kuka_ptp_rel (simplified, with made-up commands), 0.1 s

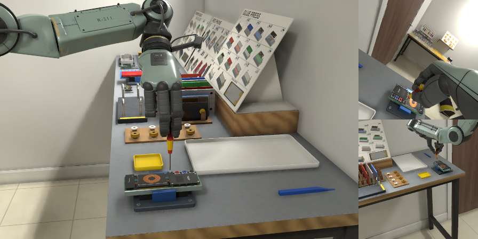R joints 3 28 69 -44 -112 103, 596 -173 142, -5 -13 -99, -45 -88 14, 1, tips 21 44 148, 31 66 150, 8 63 149, -14 50 72. Torso joints 824. Base. Camera 245 -787 425, 49 80 -35, 85 -52 0

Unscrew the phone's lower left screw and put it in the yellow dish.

PTP_REL {A1 0.00, A2 0.06, A3 -0.36, A4 0.08, A5 0.21, A6 0.22}
GRIP(0.0)
